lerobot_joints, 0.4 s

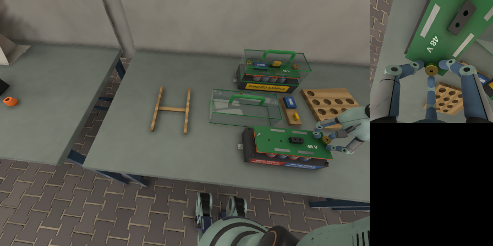R joints 38 3 114 8 54 -44, 305 -234 962, 0 0 -100, 100 4 0, 37, tips 0 -26 146, 23 13 146, -23 13 147. Torso joints 184. Base. Camera 45 218 1417, 50 6 -86, 12 -99 0
{"j1.pos": 37.7, "j2.pos": 3.1, "j3.pos": 114.5, "j4.pos": 8.0, "j5.pos": 54.2, "j6.pos": -44.1, "grip.pos": 26, "thumb_x.pos": 0.0, "thumb_y.pos": -26.3, "thumb_z.pos": 146.3, "index_x.pos": 23.1, "index_y.pos": 13.4, "index_z.pos": 146.3, "middle_x.pos": -23.1, "middle_y.pos": 13.0, "middle_z.pos": 146.6, "t1.pos": 183.5, "forward.pos": 0.0, "left.pos": 0.0, "turn_left.pos": 0.0}

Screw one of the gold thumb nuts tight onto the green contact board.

{"j1.pos": 37.5, "j2.pos": 3.2, "j3.pos": 114.2, "j4.pos": 7.6, "j5.pos": 54.5, "j6.pos": -95.6, "grip.pos": 26, "thumb_x.pos": 0.0, "thumb_y.pos": -26.9, "thumb_z.pos": 146.3, "index_x.pos": 22.7, "index_y.pos": 12.7, "index_z.pos": 146.3, "middle_x.pos": -22.7, "middle_y.pos": 12.6, "middle_z.pos": 146.8, "t1.pos": 183.5, "forward.pos": 0.0, "left.pos": 0.0, "turn_left.pos": 0.0}
